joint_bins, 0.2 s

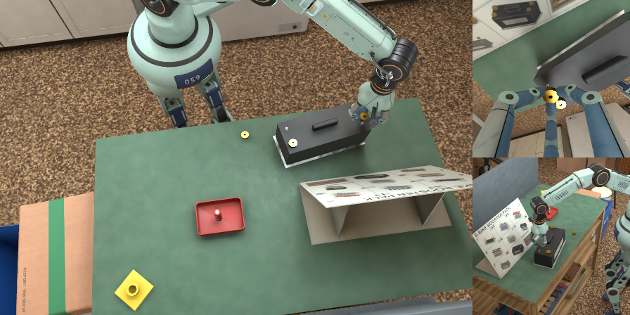R joints -30 52 58 -2 67 -163, 571 324 157, 0 0 -100, -97 -23 0, 19, tips 0 -19 146, 16 8 146, -14 8 146. Torso joints 321. Base. Camera 850 -241 1097, -35 18 -92, 51 86 -3

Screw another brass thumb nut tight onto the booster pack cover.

126 132 120 128 131 120 7 128 128 128 128 128 128 128 128 128 128 128 128 128
